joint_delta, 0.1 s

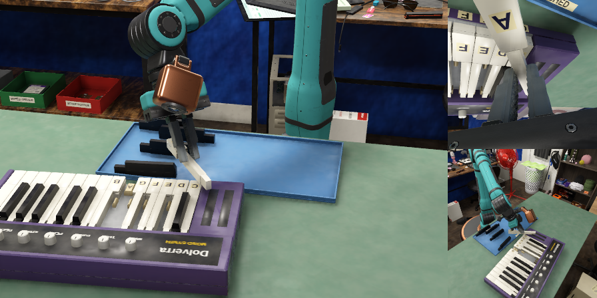R joints 18 -7 112 32 64 -76, 630 -75 91, 36 39 -85, -72 69 2, 11. Camera 1556 345 660, -82 -31 -48, -35 94 -1

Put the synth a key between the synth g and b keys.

R499527470448392704489
